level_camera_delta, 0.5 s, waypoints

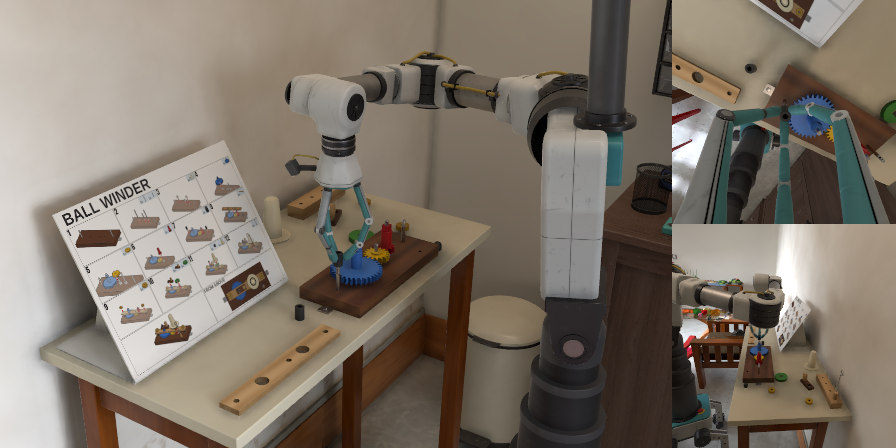R 10 767 1495, 0 100 0, 56 0 83, 13, tips 0 -11 199, 12 7 199, -12 8 199. Base. Camera 869, 0 43 90, 100 -1 0

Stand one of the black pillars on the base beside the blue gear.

R500507499500500500487t500507497i489494496m509495497 B500500500
